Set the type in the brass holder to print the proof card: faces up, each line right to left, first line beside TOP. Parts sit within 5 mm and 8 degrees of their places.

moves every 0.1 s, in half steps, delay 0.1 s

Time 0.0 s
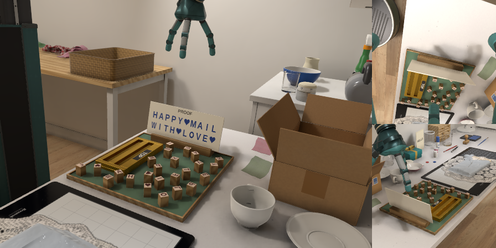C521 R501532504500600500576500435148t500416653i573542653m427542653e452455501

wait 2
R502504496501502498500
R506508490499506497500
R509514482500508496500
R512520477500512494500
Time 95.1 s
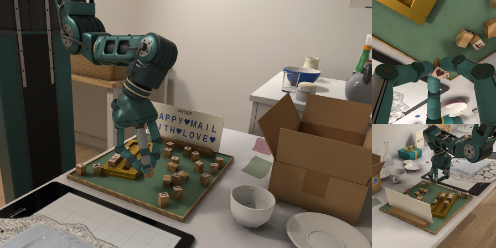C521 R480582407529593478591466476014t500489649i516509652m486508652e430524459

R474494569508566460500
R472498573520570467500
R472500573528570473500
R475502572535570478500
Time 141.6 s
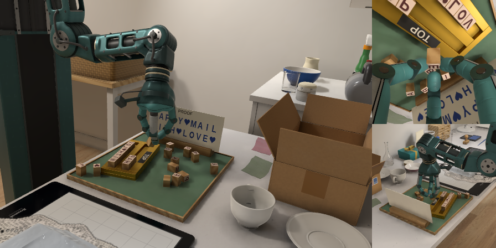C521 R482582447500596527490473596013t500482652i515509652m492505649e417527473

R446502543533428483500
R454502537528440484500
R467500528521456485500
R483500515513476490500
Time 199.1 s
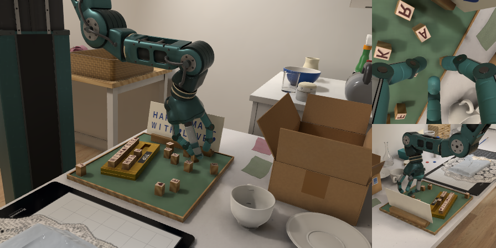C521 R517585434539592505575471440024t500480653i518511653m482510653e452514452

R543500496522542488500
R522498498512522492500
hold
R500500500
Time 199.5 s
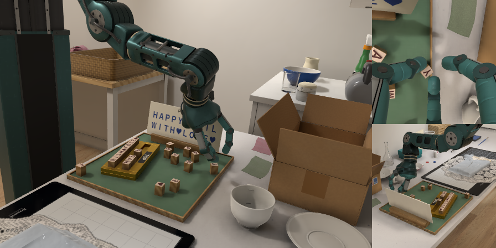C521 R524585433546589506555477420024t500480653i518511653m482510653e453512449

hold
R501502498
R501510492
R504520484
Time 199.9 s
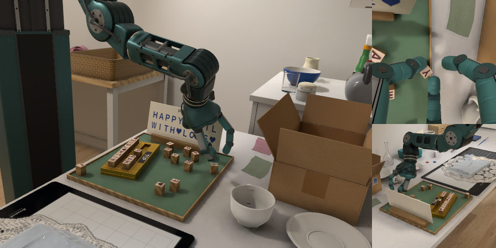C521 R525586433546588506555477420024t500480653i518511653m482510653e454511449

R503526486
R500528494t500503500i497498500m503498500
R498518499t500505500i495497500m505497500
R500508500t500505500
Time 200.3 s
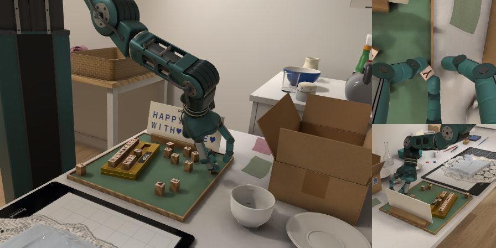C521 R525591431546588506555477420019t500482653i516509653m484509653e458508446

Rt500501499i498499499m502499499
R498500499t500504497i496497497m506497496
R498492499t500507497i493496496m509495495
R497480501
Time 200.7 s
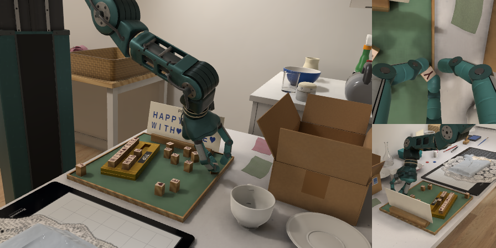C521 R525591431546588506555477420013t500483652i511506650m486508652e457508446

R491460505494486504500
R481448509487470510500t500506497
R468458515473448513500
R455482520461430510500
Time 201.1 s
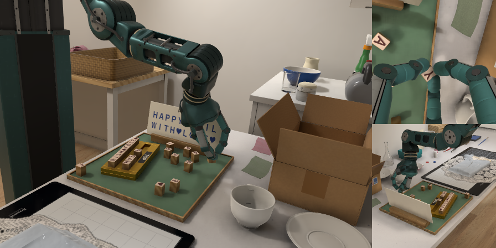C521 R521582433540591506572472437010t500484652i507504649m486508652e454512451

R450496523455422503500
R447500524456420497500
R445500523460418503500
R445498523465416512500
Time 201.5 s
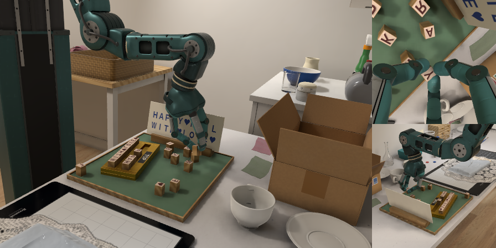C521 R509581437537593499593463498010t500484652i507504649m486508652e443521462

R448500522474414522500
R450502521483414532500
R456500519490416539500
R457500519499418545500
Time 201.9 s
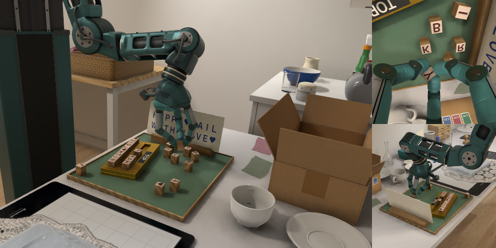C521 R498581442516599504579485559010t500484652i507504649m486508652e439523468

R460500518510424556500
R463500515518428561500
R465500516527430561500
R463502517533430557500
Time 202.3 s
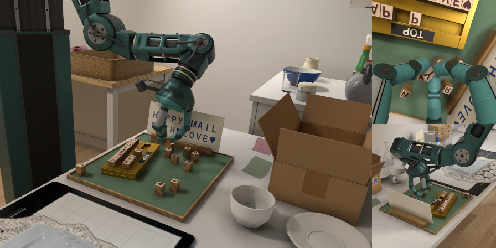C521 R488581446470594512539500592010t500484652i507504649m486508652e448519468

R457502519539428542500
R452502521544428529500
R456502519542440519500
R467500512533456514500
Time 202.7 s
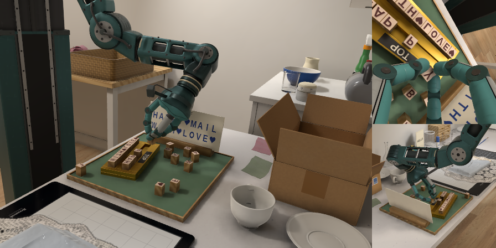C521 R478581450440579515492476597010t500484652i507504649m486508652e447520469

R482500506519476508500
R495500502507492503500
hold
hold
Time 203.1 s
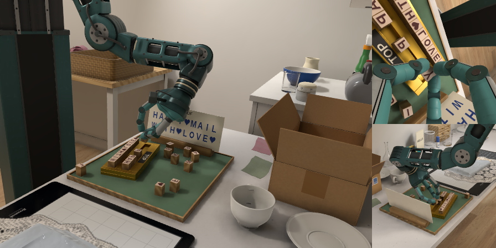C521 R476581451436575515483467593010t500484652i507504649m486508652e446520469

R498512495
R497526490
R499528491
R502520494
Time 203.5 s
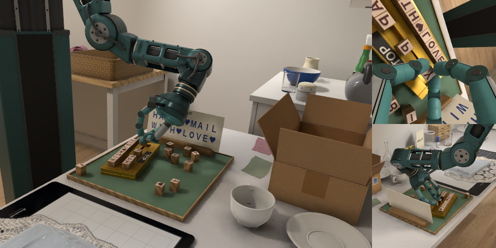C521 R475586450436575515483467593010t500484652i507504649m486508652e447520469

R503510497
R505504498498500495500
R500502500496500483500
R493500501494500472500
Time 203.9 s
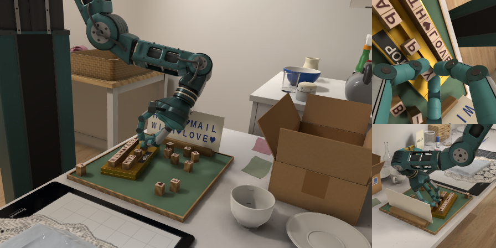C521 R476587449440579514481469593010t500484652i507504649m486508652e445521469

R488502504492500471500
R488506502494500478500
R493510501497500486500
R497512501499500491500
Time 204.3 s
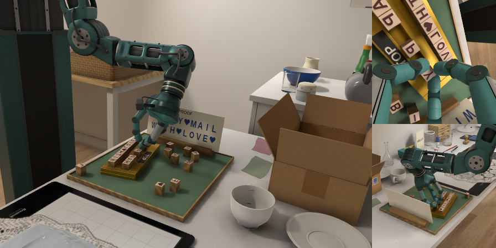C521 R474588449454588511477477594010t500484652i507504649m486508652e433525471

R497508501
hold
hold
Rt500504498m506497497
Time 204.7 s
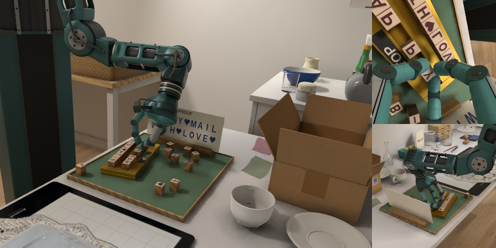C521 R474590449456589511476477594010t500484652i507504649m486508652e431525472

Rt500501499m502499499
R500500500497502501500t500499500i501500500m499500500
Rt500499500i501501500m499501500
Rt500499500i502501500m498501500
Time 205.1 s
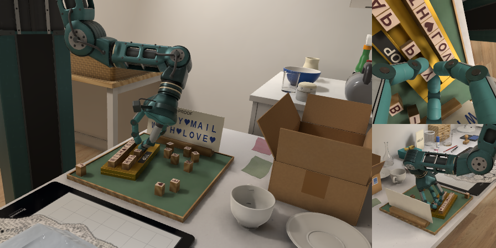C521 R474589449455589510477478595013t500482652i508504649m485509652e431525472

Rt500498500i503502500m498501500
Rt500498500m498501500
Ri504502501
Ri505503502
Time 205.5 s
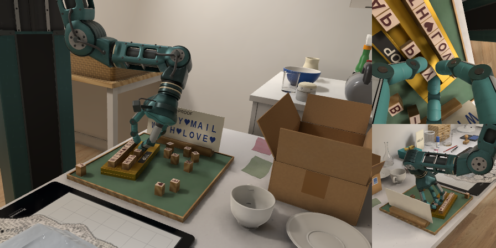C521 R474590449455589510477478595018t500480652i511506649m483510652e431525472

Ri506503503
Rt500499500
R500494500i503502502
R500488500i502501501
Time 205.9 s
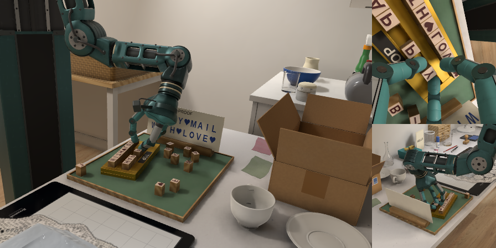C521 R474589449455589510477478595023t500479652i516509652m482510652e431525472

R500478500
R502474494501498498500t500499500i502501500m499501500
R510482470502492490500
R520492441503486482500
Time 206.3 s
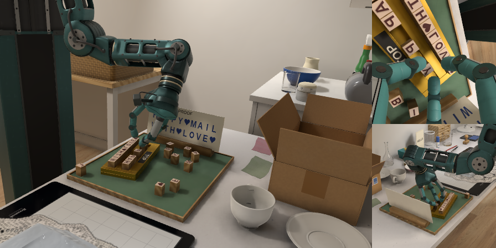C521 R475585447458590509474478594026t500479652i518510652m482511652e430525471

R529498419502482475500
R534500408501478470500
R533500403500474470500
R534498402498474469500
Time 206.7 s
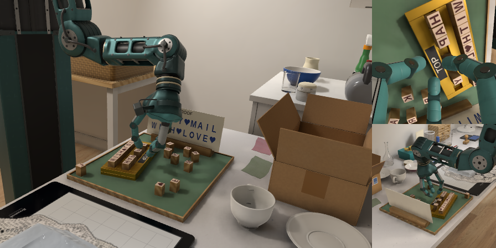C521 R482585428476597506456483588027t500478652i519511652m481511652e429526468

R536498402496474468500
R534500406495476470500
R527504423495480474500
R521508444497486481500
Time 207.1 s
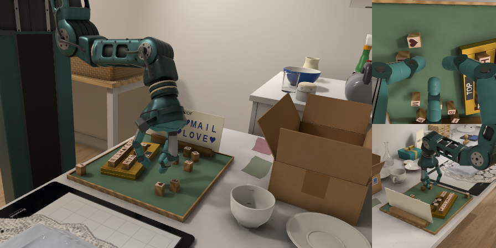C521 R490585409496600501439496579027t500478652i519511652m481511652e429525462

R510508470497492490500
hold
hold
hold
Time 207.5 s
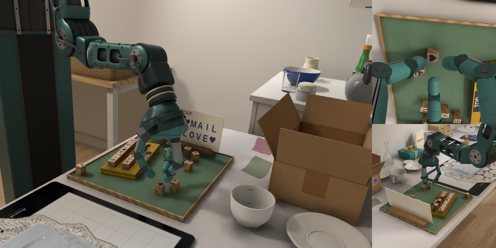C521 R491586405500600500436500577027t500478652i519511652m481511652e429524460

hold
R503514499
R503526499500502500500
R503528499
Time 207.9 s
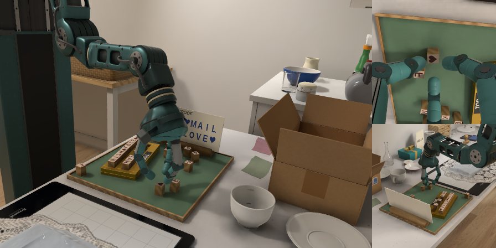C521 R492589405500600500437500578027t500478652i519511652m481511652e430524460

R502524501t500502500i498499500m502499500
R500514500t500505500i496498500m504498500
R500506500m504498500
R498502499t500505500i496498500m504497500
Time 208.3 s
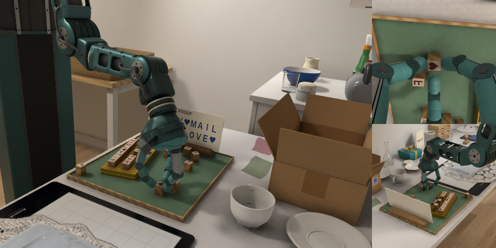C521 R492592405500600500437500578021t500482653i517510653m484509653e430524460

R498500499t500501499i497498499m502499499
R498494499t500504498i493496497m505497497
R499482502t500506497i491495495m506496496
R494460519501500503500
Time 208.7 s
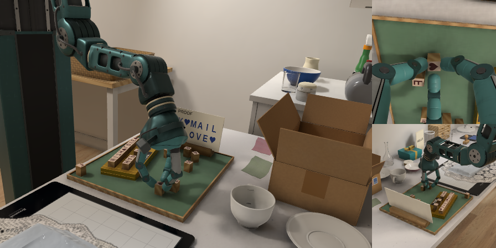C521 R492590405500600500437500578015t500482652i515509652m489506650e430524460

R489446543502496505500t500507497m504498498
R481460579502494512500
R475484609502492516500i493496497
R471498622504490517500
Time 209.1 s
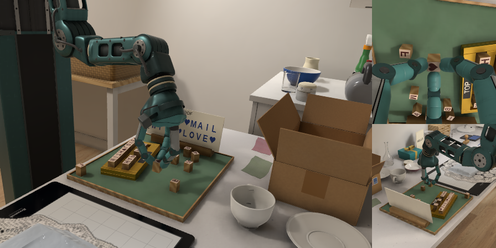C521 R488582420493600501434495575012t500482652i515508652m493504648e424526468

R471502624504490517500
R469502623506490518500
R471502618507492516500
R477502599505494513500
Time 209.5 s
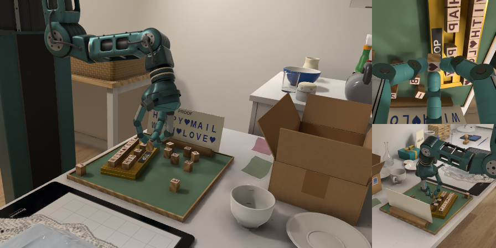C521 R481582446481598502430485570012t500483652i515509652m493504648e416528474

R482502575504494510500
R490500541
hold
R500500500502500501500
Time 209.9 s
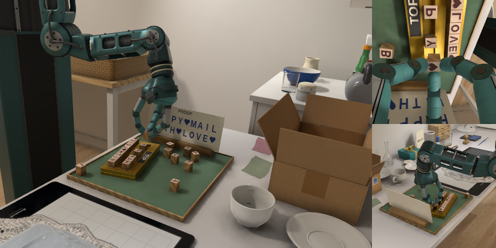C521 R478582456476597503429481568012t500483652i515509652m493504648e414528475

hold
R501504498
R502514496
R500524494
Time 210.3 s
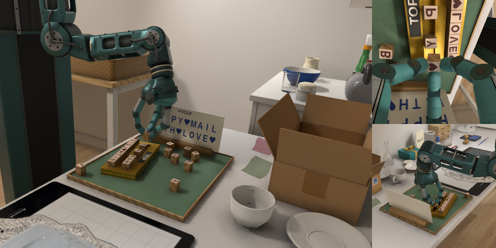C521 R478584456476597504429480568012t500483652i515509652m493504648e414528475

R499526493
R498522495
R501512498
R503506499
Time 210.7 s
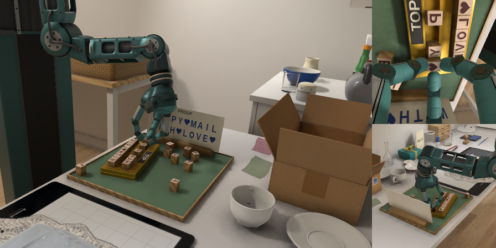C521 R478588455476597504429480568012t500483652i515509652m493504648e414528475

R504502500
R504502500500502496500
R497502501496502483500
R489504500492500471500
